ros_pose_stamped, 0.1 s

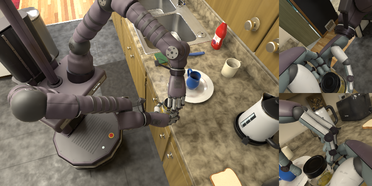R 645 128 88, 2 89 -46, 100 -3 0, 51, tips 16 7 140, 21 73 141, 4 75 141, -12 72 136, -27 69 121. L 644 128 135, 0 0 -100, -42 91 1, 60, tips 16 -4 139, 21 -79 140, 4 -80 141, -13 -75 136, -28 -79 121. Camera 755 -342 880, -29 49 -82, 88 48 -2
right_pose: {position: {x: 0.6449, y: 0.1277, z: 0.0881}, orientation: {x: -0.612, y: -0.596, z: -0.373, w: 0.363}}
right_gripper: {position: 0.0512}
right_thumb: {thumb_x: 0.0160, thumb_y: 0.0075, thumb_z: 0.1401}
right_index: {index_x: 0.0208, index_y: 0.0729, index_z: 0.1411}
right_middle: {middle_x: 0.0040, middle_y: 0.0745, middle_z: 0.1407}
right_ring: {ring_x: -0.0124, ring_y: 0.0721, ring_z: 0.1362}
right_little: {little_x: -0.0272, little_y: 0.0694, little_z: 0.1206}
left_pose: {position: {x: 0.6445, y: 0.1281, z: 0.1352}, orientation: {x: 0.214, y: -0.977, z: -0.002, w: 0.000}}
left_gripper: {position: 0.0602}
left_thumb: {thumb_x: 0.0158, thumb_y: -0.0043, thumb_z: 0.1395}
left_index: {index_x: 0.0213, index_y: -0.0789, index_z: 0.1405}
left_middle: {middle_x: 0.0039, middle_y: -0.0800, middle_z: 0.1410}
left_ring: {ring_x: -0.0127, ring_y: -0.0754, ring_z: 0.1361}
left_little: {little_x: -0.0278, little_y: -0.0793, little_z: 0.1207}

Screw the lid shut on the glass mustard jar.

right_pose: {position: {x: 0.6447, y: 0.1280, z: 0.0883}, orientation: {x: -0.611, y: -0.596, z: -0.373, w: 0.363}}
right_gripper: {position: 0.0364}
right_thumb: {thumb_x: 0.0163, thumb_y: 0.0375, thumb_z: 0.1350}
right_index: {index_x: 0.0191, index_y: 0.0553, index_z: 0.1360}
right_middle: {middle_x: 0.0052, middle_y: 0.0640, middle_z: 0.1380}
right_ring: {ring_x: -0.0119, ring_y: 0.0679, ring_z: 0.1352}
right_little: {little_x: -0.0272, little_y: 0.0698, little_z: 0.1206}
left_pose: {position: {x: 0.6447, y: 0.1283, z: 0.1353}, orientation: {x: 0.214, y: -0.977, z: -0.002, w: 0.000}}
left_gripper: {position: 0.0566}
left_thumb: {thumb_x: 0.0149, thumb_y: -0.0066, thumb_z: 0.1394}
left_index: {index_x: 0.0213, index_y: -0.0779, index_z: 0.1405}
left_middle: {middle_x: 0.0042, middle_y: -0.0783, middle_z: 0.1411}
left_ring: {ring_x: -0.0127, ring_y: -0.0779, ring_z: 0.1360}
left_little: {little_x: -0.0277, little_y: -0.0803, little_z: 0.1206}
